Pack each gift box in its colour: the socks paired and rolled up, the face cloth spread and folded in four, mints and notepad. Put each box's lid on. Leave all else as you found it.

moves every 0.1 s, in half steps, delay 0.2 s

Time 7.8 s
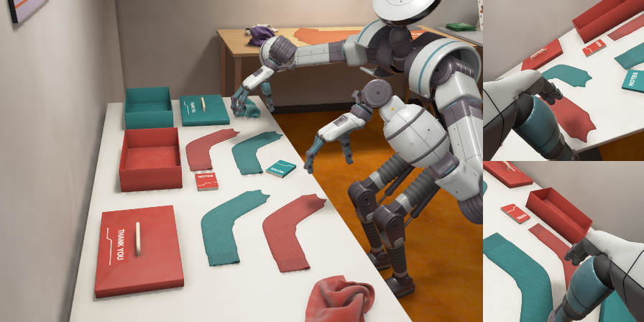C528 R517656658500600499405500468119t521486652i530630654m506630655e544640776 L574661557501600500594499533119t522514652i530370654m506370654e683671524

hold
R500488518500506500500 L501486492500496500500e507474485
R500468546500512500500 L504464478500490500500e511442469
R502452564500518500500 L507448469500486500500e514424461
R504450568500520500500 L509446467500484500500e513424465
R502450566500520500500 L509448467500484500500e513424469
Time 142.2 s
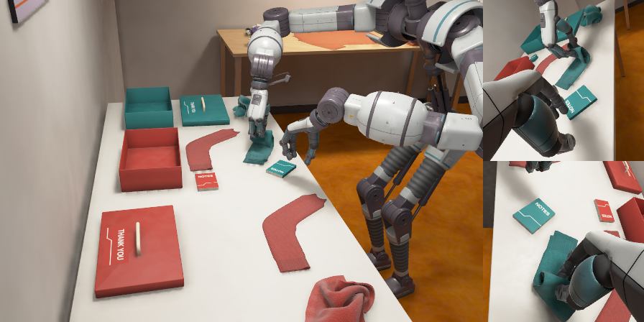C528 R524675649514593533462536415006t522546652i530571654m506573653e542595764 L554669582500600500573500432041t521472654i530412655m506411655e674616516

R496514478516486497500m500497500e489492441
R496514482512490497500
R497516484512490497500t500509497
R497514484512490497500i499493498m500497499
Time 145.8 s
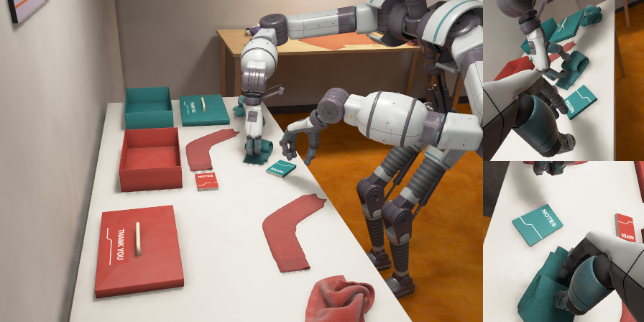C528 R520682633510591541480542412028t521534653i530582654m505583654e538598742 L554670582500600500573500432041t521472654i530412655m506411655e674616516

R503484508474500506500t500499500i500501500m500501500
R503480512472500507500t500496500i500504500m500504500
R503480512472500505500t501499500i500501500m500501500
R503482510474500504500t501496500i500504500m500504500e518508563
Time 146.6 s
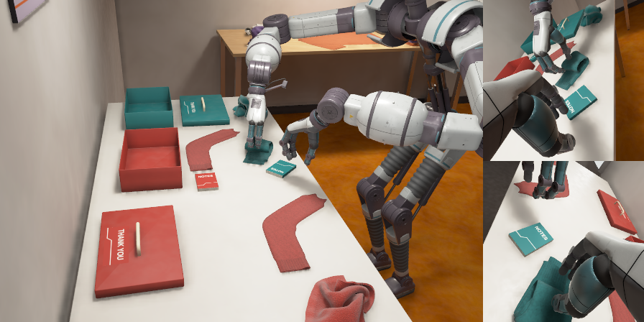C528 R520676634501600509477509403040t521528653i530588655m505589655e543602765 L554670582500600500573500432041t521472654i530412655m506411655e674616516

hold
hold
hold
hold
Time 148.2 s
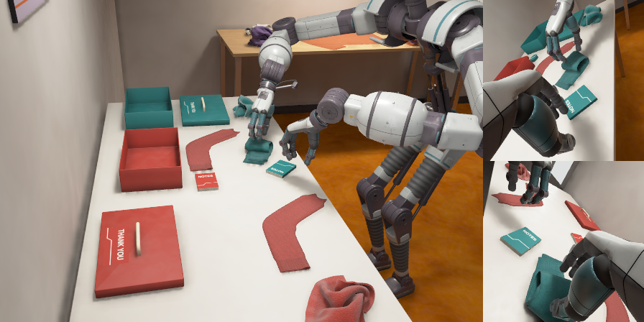C528 R523675646492599486457484411055t521520653i530596655m505595655e556610789 L554670582500600500573500432041t521472654i530412655m506411655e674616516

R508506525490514503500i500499500
R506510518489510507500
R505518508487504509500t500501500m500499500
R502522502487500509500i500499500
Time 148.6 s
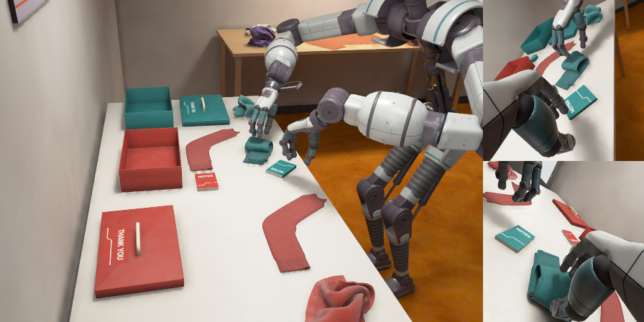C528 R525676652487597479448476418055t521520653i530595655m505595655e565615798 L554669582500600500573500432041t521472654i530412655m506411655e674616516

R502524502487500509500t500502500i500499500
R502524502485500509500t500504500i500498500m501499500
R504524504485500509500t500501500i500499500m500498500
R502522504485500509500t500502500i500498500m500499500
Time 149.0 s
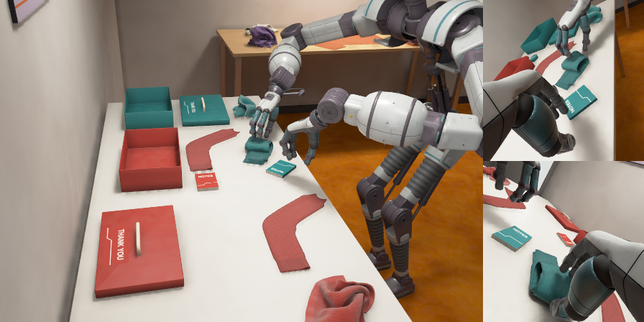C528 R525680653481594471449466421053t521521653i530594655m505594655e569620801 L554669582500600500573500432041t521472654i530412655m506411655e674616516

R502522502487500509500t500505499i500496499m500497499
R500516500t500502500i500497500m500498500
R498508498t500503500
R498506496t500505500i500497500m500498500
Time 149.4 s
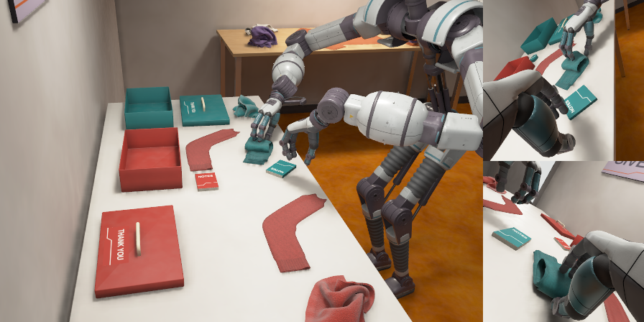C528 R526684653475589462452454426048t521524653i530592654m506593654e576629804 L554669582500600500573500432041t521472654i530412655m506411655e674616516

R500508498502500498500t501510498i500493499m500496499
R500508498t501510498i500493499m500495499
R498504496t501508498i500494499m500495499
R498502496502500500500i500496500m500496500
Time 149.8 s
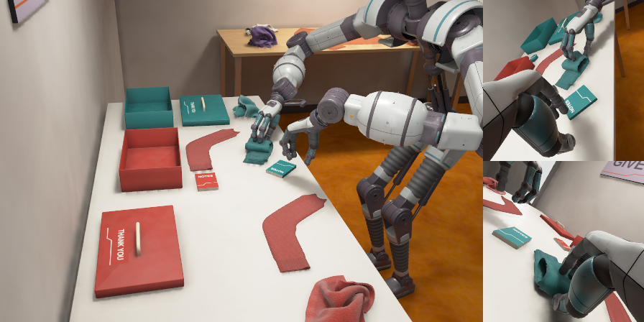C528 R525685653475589461452454426037t522532652i530588654m506590654e576629803 L554670582500600500573500432041t521472654i530412655m506411655e674616516

R498502498t500504500i500496500m500497500
R498502498498500500500i500496499m500497500
R498502500496500502500t500503500i500496499m500497500
R500502500494500505500t500504500i500496500m500497500
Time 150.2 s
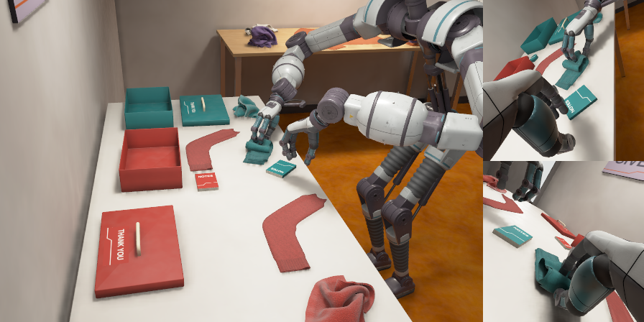C528 R525686652475589462451455425024t523539651i530582654m506584653e576630802 L554669582500600500573500432041t521472654i530412655m506411655e674616516

R500502498494500505500i500497500m500497500e510512503
R498502498494500505500t500504500i500496500m500497500
R498502498494500503500t500504499i500496499m500497500
R500504498494500503500i500496499m500497500
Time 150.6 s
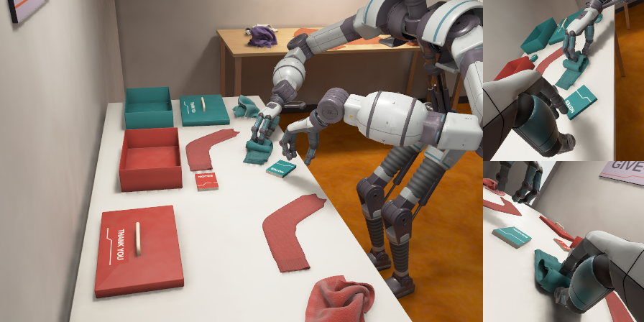C528 R525686652473587459453451427017t522543651i530578654m506581653e578632803 L554670582500600500573500432041t521472654i530412655m506411655e674616516

R500502498494500505500t500504499i500496499m500497499
R500502498492500505500
R500502498492500505500m500498500
R500502498494500505500i500496499m500498500
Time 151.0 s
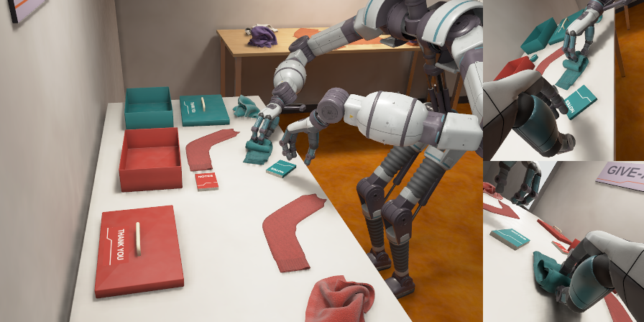C528 R524687651471585456454447429012t522545651i530576653m506578653e581635803 L554669582500600500573500432041t521472654i530412655m506411655e674616516

R498502496494500503500t500504499
hold
hold
R500500500500500502500
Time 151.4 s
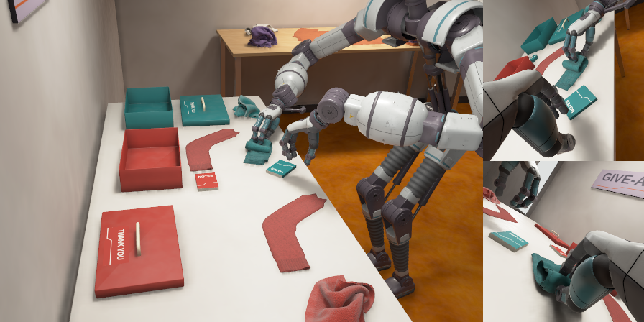C528 R524687651469582451456442431010t522545651i530575653m506576653e584640803 L554669582500600500573500432041t521472654i530412655m506411655e674616516

Ri500496499
hold
Rm500498499
hold
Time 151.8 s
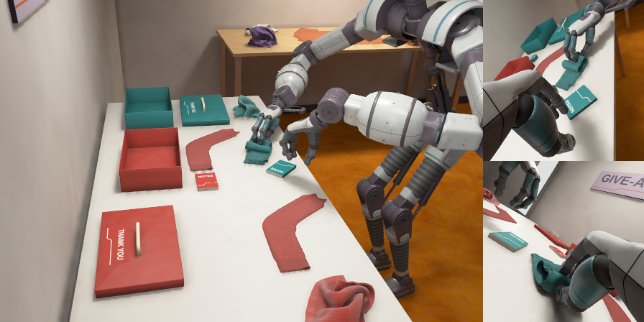C528 R524687651468581451456442432010t522545651i530575653m506575653e585640803 L554669582500600500573500432041t521472654i530412655m506411655e674616516

Rm500498500
hold
hold
Rt501505499
Ri500496499
hold
Ri499495499m500498499
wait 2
Rt500505499i500495499
R498496498506500495500
R495488494515498491500m500498500e455454492
R495482490521496488500t501506499i500494499m500497500e440440485
R497482490523494486500i500494498e440440479
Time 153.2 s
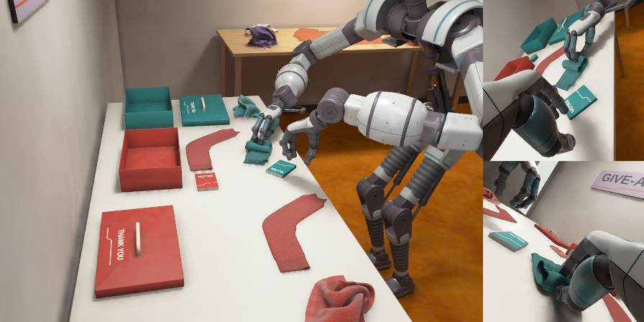C528 R524687651469582452455443431009t522546652i530574654m506575653e583639803 L554669582500600500573500432041t521472654i530412655m506411655e674616516

R495482490525494484500t501507498e442442477
R495480490525494484500t501508498i500494498m500497499e443440471
R495482488523494486500e445442467
R495482484521494488500
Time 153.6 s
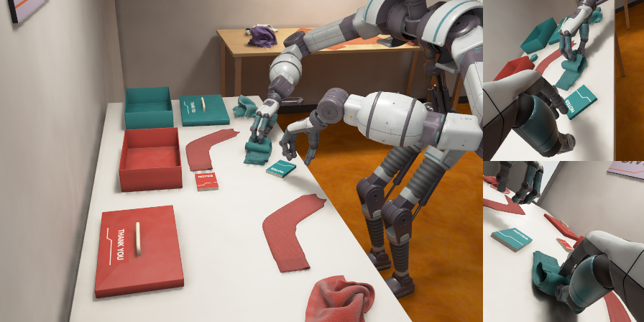C528 R523683649479591466453460422008t522545652i530573654m505573654e571627799 L554670582500600500573500432041t521472654i530412655m506411655e674616516

R494484482521492490500i500493498
R492482479521492490500
R492484479521492488500
R494484478519492488500m501497499
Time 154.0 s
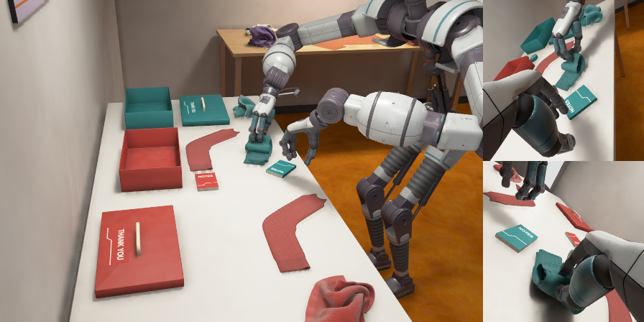C528 R523680646489597480454477414007t522546652i530573654m505572654e560616792 L554670582500600500573500432041t521472654i530412655m506411655e674616516

R492486477519492490500t501509497
R493488472521492492500
R493490469523490492500
R493494469525490492500
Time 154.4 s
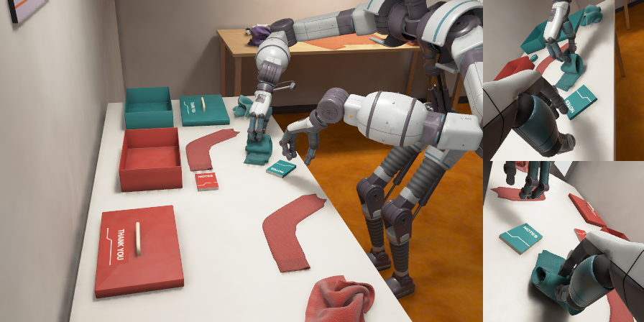C528 R522677642497600494458493409007t522545652i530573654m506572653e552609781 L554670582500600500573500432041t521472654i530412655m506411655e674616516

R493494469523490490500
R493494469523490490500e469472425
R493494469523490492500
R493498469522490494500
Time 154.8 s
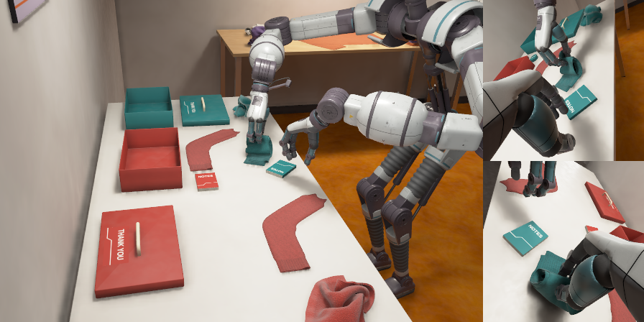C528 R521676636504599512466512407006t522546652i530573654m506572653e545605766 L554670582500600500573500432041t521472654i530412655m506411655e674616516

R495506470522490494500
R495506470522490496500
R495506470520490496500
R493506470520492496500
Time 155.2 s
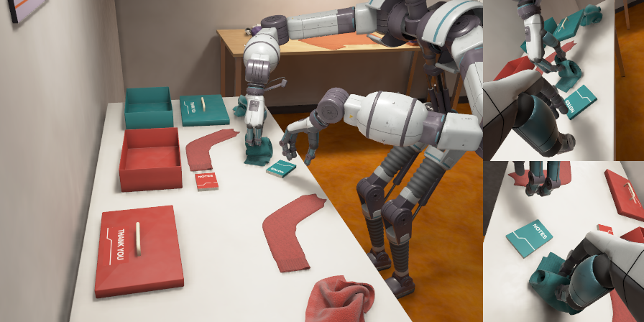C528 R519675630508596528474529408006t522546652i530573654m506572653e539601750 L554670582500600500573500432041t521472654i530412655m506411655e674616516

R493506472520492496500
R496510476518494496500
R496514480514496497500
R496514482514496499500
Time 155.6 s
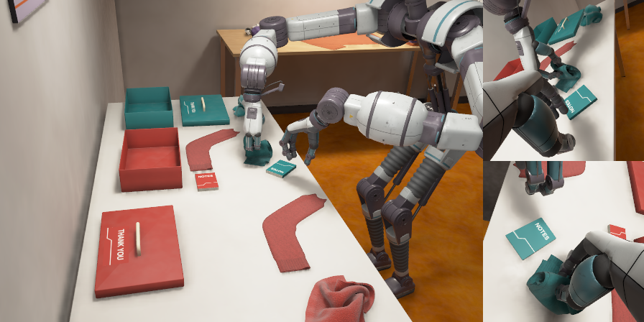C528 R518677625509590543481544412006t522546652i530573654m506572653e537599734 L554669582500600500573500432041t521472654i530412655m506411655e674616516

R498512482514494499500
R498512480514494499500
R497510484510496499500
Re500494480
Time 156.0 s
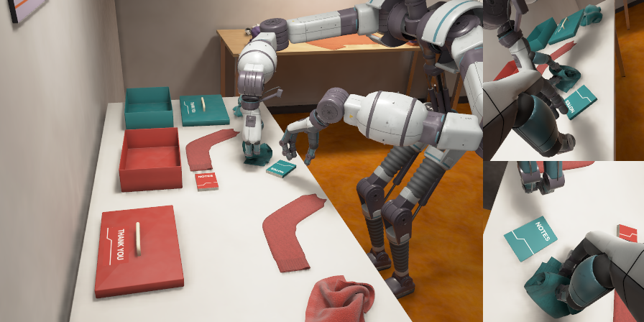C528 R518679621509584553486554417006t522546652i530573654m506572653e538599722 L554669582500600500573500432041t521472654i530412655m506411655e674616516

hold
hold
hold
hold
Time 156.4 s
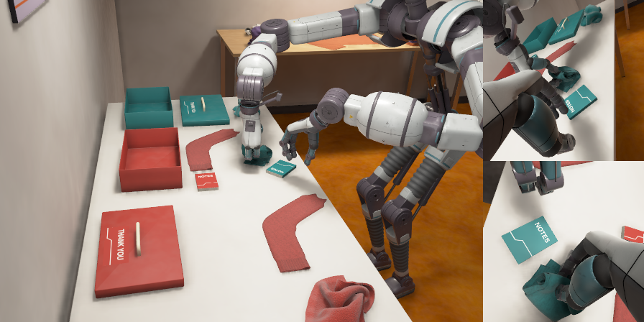C528 R517680619509582557487557419006t522546652i530572654m506572653e538599717 L554669582500600500573500432041t521472654i530412655m506411655e674616516

hold
hold
hold
hold
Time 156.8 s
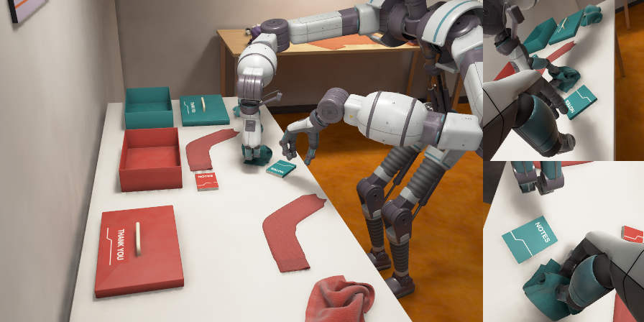C528 R517681619509582557487557419006t522546652i530572654m506572653e538599717 L554670582500600500573500432041t521472654i530412655m506411655e674616516

hold
R500504496
R499506492498500500500
R499508490
R499506492498500500500
R499504494500500500500
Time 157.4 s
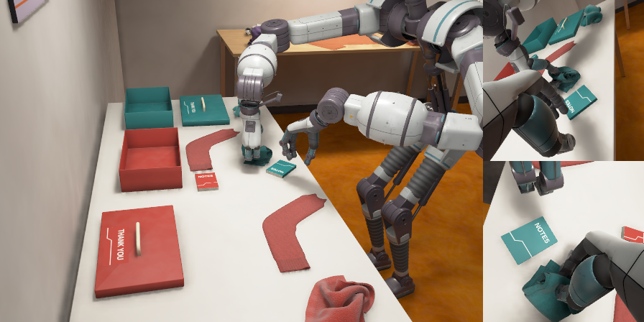C528 R517681618509582556487557419006t522546652i530572654m506572653e538599717 L554670582500600500573500432041t521472654i530412655m506411655e674616516

R500502496t500507498
R499500494502500500500t500506498i500495499m500499500
R499500494504500500500t500505499i500496499
R499500494t500503499i500498499m500501500
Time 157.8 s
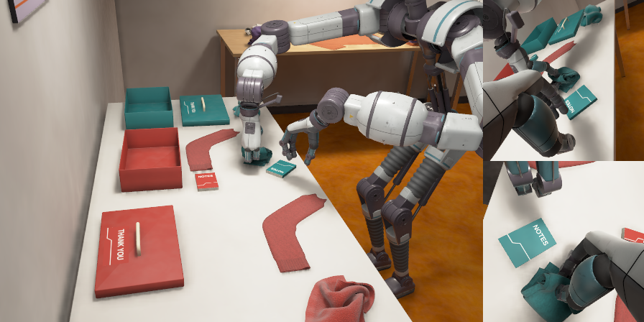C528 R517682617509582556487557419006t522546652i530572654m506572653e538600715 L554669582500600500573500432041t521472654i530412655m506411655e674616516

R500502496504500500500t499499500i499500500m500502500
R498500498t499493501i500505501m500506501
R500500496t499496501i500503501m500503501
R499500494496500500500t500493500i500506500m500505500
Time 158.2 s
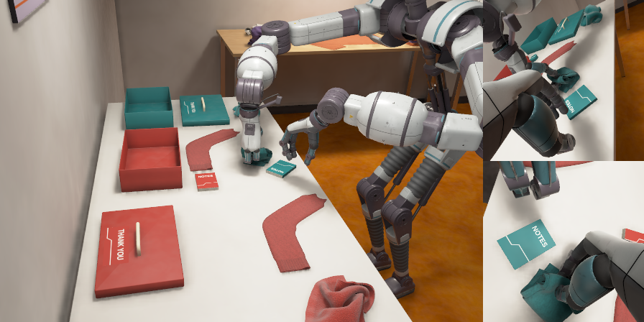C528 R517682616509581558487559420009t522544653i530573654m506573654e539600712 L554670582500600500573500432041t521472654i530412655m506411655e674616516

R499500494490500501500t500498500i500501500m500501500
R500498496486500503500t500496500i500503500m500503500
R500498496486500503500t500499500i500501500m500501500
R500498496486500501500t500496500i500504500m500505500
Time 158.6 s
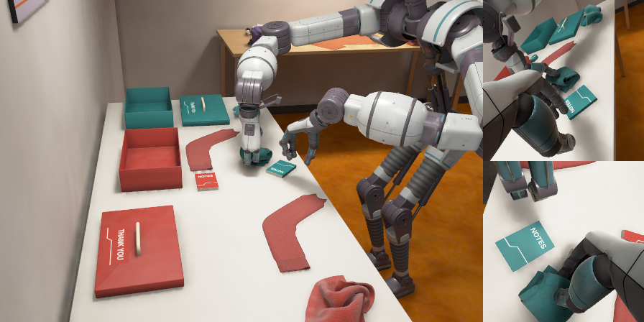C528 R517682615509583556487556418021t521538653i530578655m506578654e539600713 L554670582500600500573500432041t521472654i530412655m506411655e674616516

R500500496486500501500t500499500i500501500m500501500
R500500496488500501500t500496500i500504500m500504500
R499500494488500501500t500499500i500501500m500501500
R497500494486500501500t500496500i500504500m500504500
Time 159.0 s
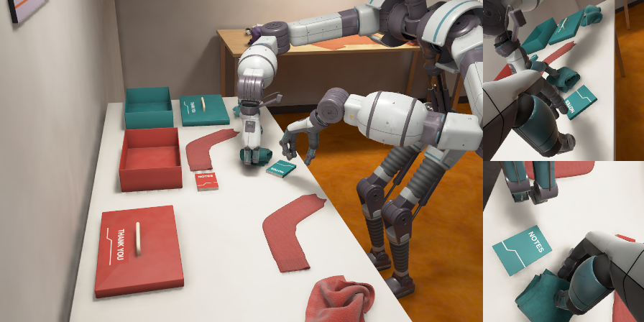C528 R516682614507588547486547413026t521535653i530581655m506582654e538602719 L554669582500600500573500432041t521472654i530412655m506411655e674616516

R500498498484500503500t500499500i500501500m500501500e499502530
R500490504480500504500t500496500i500504500m500504500
R503482512474500502500t501499500i500501500m500501500
R504480518470500503500t501496500i500504500m500504500
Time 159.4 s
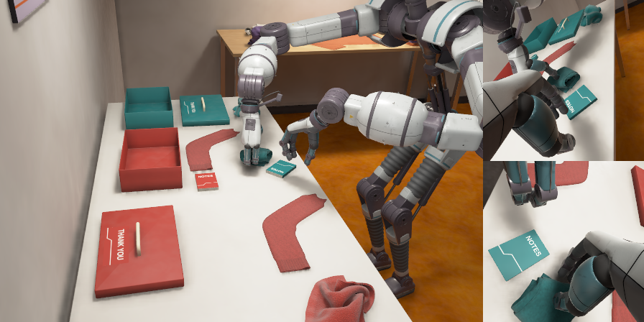C528 R516682612505593536485537408032t521532653i530584655m506584654e538603727 L554669582500600500573500432041t521472654i530412655m506411655e674616516

R502478518470500505500t500499500i500501500m500501500
R503478516470500505500t500496500i500504500m500504500
R503478516470500503500t500499500i500501500m500501500
R503478516470500503500t500496500i500504500m500504500
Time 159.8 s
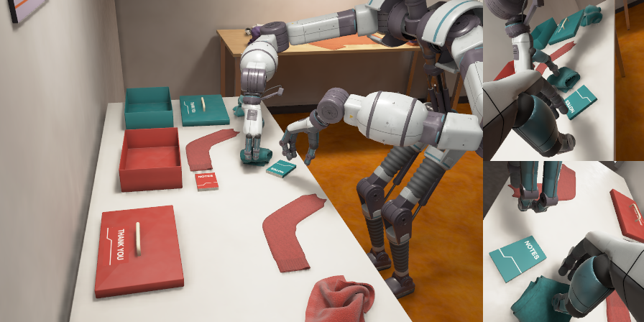C528 R516677614502598518485518403038t521529653i530587655m506588655e539605739 L554669582500600500573500432041t521472654i530412655m506411655e674616516

R501480514472500503500t500493500i500506500m500506500
R501490510482500502500t500490500i500509500m500509500e509506537
R500498504e503498514
Rt500496500
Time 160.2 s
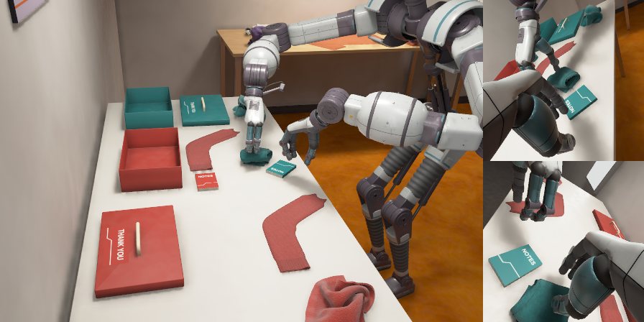C528 R517673616499600497484496401046t521525653i530591655m506592655e543610754 L554669582500600500573500432041t521472654i530412655m506411655e674616516

hold
hold
hold
R503500510496504502500
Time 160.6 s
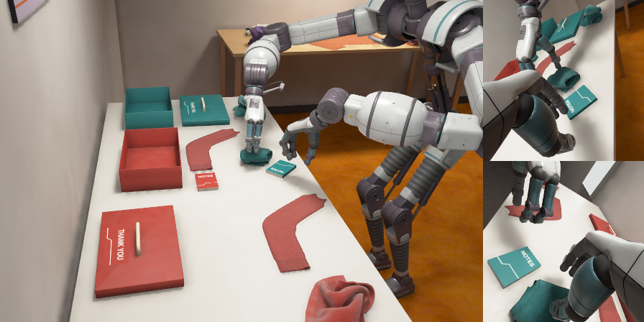C528 R517672617499600494484494401060t521518653i530598655m506598655e543609756 L554670582500600500573500432041t521472654i530412655m506411655e674616516

R508502519494510503500m500499500
R508504523492512503500
R508504523492512503500
R510506523492512501500
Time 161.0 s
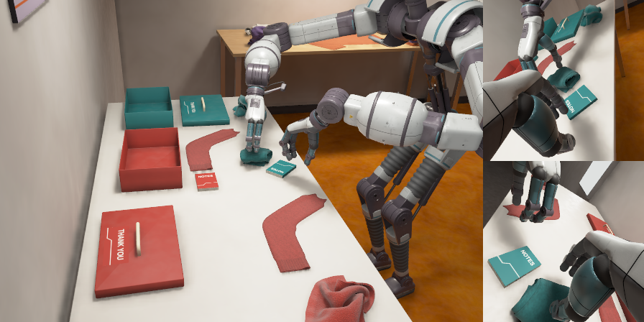C528 R518672619498600492481491402060t521518653i530598655m506598655e544610760 L554670582500600500573500432041t521472654i530412655m506411655e674616516

R508504523492512501500t500501500i500499500
R510506523492512503500
R508504523492512503500
R510504523492512503500
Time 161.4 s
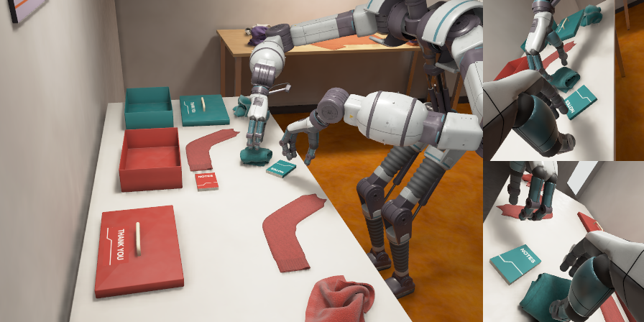C528 R519673623496599486472485405060t521518653i530598655m506598655e548613768 L554669582500600500573500432041t521472654i530412655m506411655e674616516

R508504523492512503500e519514532
R510506521492512503500e519516532
R508506521492512503500i500499500
R505514514488508503500t500501500m500499500
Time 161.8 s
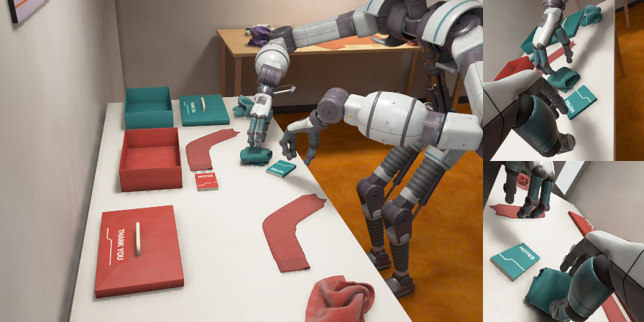C528 R521674628492598481464479409059t521518653i530597655m506597655e552617775 L554670582500600500573500432041t521472654i530412655m506411655e674616516

R501518506485502507500
R500524502485500507500
R502524502485500507500t500501500m500499500
R500524502485500507500
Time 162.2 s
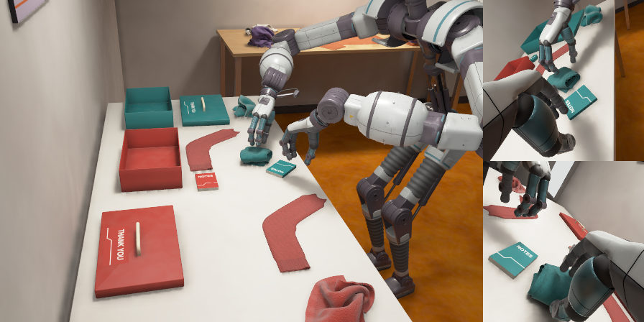C528 R522676631487596473460470413058t521519653i530596655m506597655e557623781 L554669582500600500573500432041t521472654i530412655m506411655e674616516

R502526502485500507500t500501500i500499500m500499500
R502524500483500508500
R502524502485500507500t500501500i500498500m500498500
R500516500490500505500m500499500
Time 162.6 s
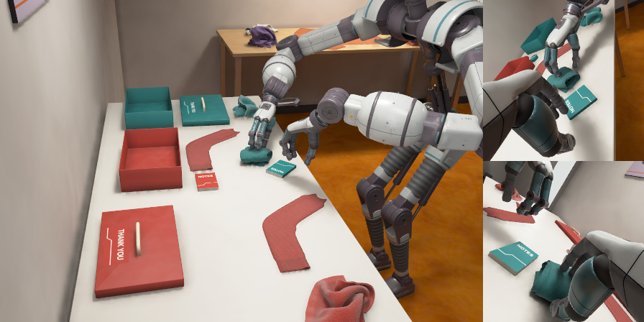C528 R522681631483591463462459417056t521520653i530596655m506596655e563631785 L554669582500600500573500432041t521472654i530412655m506411655e674616516

R498508498t500505500i500496500m500498500
R498510496t500508499i500494499m500497499
R498510496i500494499
R498508496t501509499i500493499m500495499
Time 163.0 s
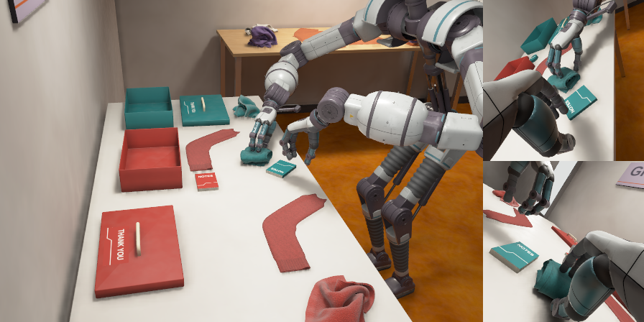C528 R522684631479587456463451421052t521522653i530594655m506594655e568637786 L554669583500600500573500432041t521472654i530412655m506411655e674616516

R498506496t501508499i500494499m500495500
Ri500494499
R500502496t500505499i500495499m500496500
R500502496498500500500t500504500i500495500m500496500
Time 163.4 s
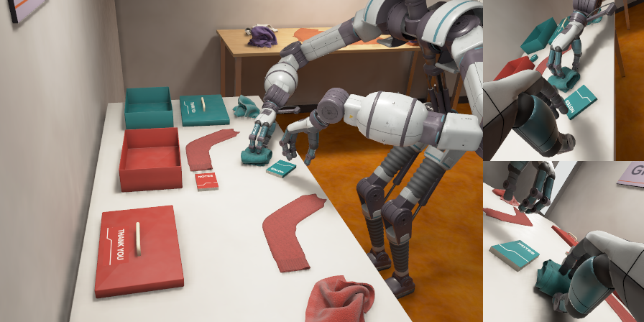C528 R522686630479587456463452421035t522533652i530586654m506589654e568638785 L554670582500600500573500432041t521472654i530412655m506411655e674616516

R500502498496500502500t500504500
R500502498494500503500t500504500i500496500m500496500
R500502498494500503500t500505499i500495499m500496499
R500502498494500503500i500495499m500496499
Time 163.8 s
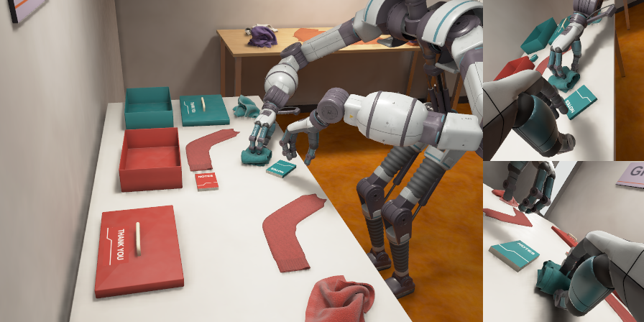C528 R522686630479587455464450421025t522538651i530582654m506585654e569639785 L554669582500600500573500432041t521472654i530412655m506411655e674616516

R498502498494500503500t500504499i500495499m500496499
R498502498494500503500m500497500
R500502498496500502500t500504500
R498502496496500502500i499496500m500498500
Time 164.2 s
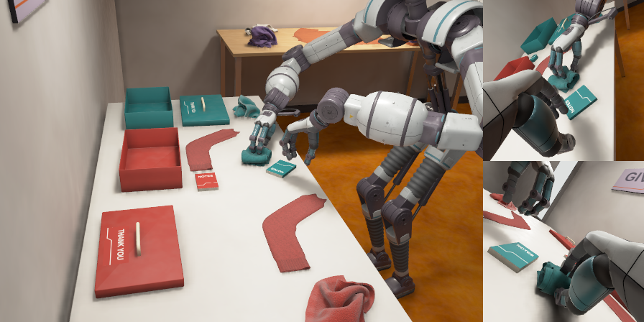C528 R521686629477584451465446424019t522541651i530578653m506581653e571642785 L554669582500600500573500432041t521472654i530412655m506411655e674616516

R498502496494500503500
R498504498494500503500t500505499i500495499m500497500
R500504498494502503500i500495499m500496500
Rt501505499i500495499
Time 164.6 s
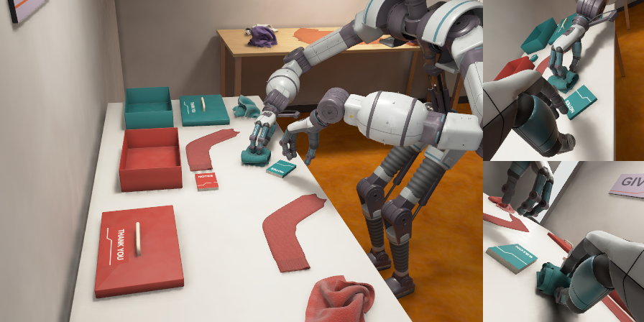C528 R521686629476582448466443426016t522542651i529577654m506580653e573645785 L554669582500600500573500432041t521472654i530412655m506411655e674616516

R500504500t501505499i500494499
Rt501506499m500497499
Rm500497499
Ri500494498m500496499
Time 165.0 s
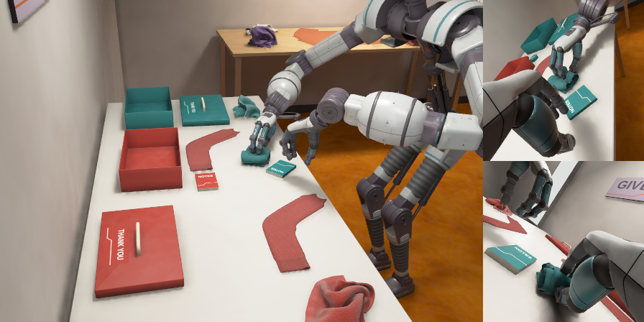C528 R521686628474580446466440427014t522543651i530576654m506578654e576648785 L554669582500600500573500432041t521472654i530412655m506411655e674616516

Rt501506498
Ri500493498
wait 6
R500500498
R498490498506500497500
R498482498510500495500e462454499
R498476498512498495500e458444498
R500476498513498493500e461450496
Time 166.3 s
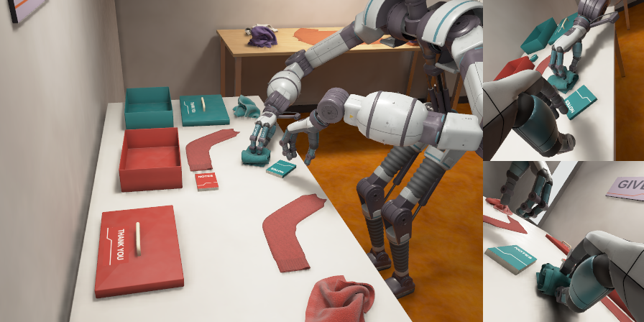C528 R521685628475581447465442426012t522543651i530575654m506576654e574646785 L554670582500600500573500432041t521472654i530412655m506411655e674616516

R500474498513500493500e463452493
R498476500514500495500e465454493
R492464503512504495500e469454493
R488456503511508493500e471458493
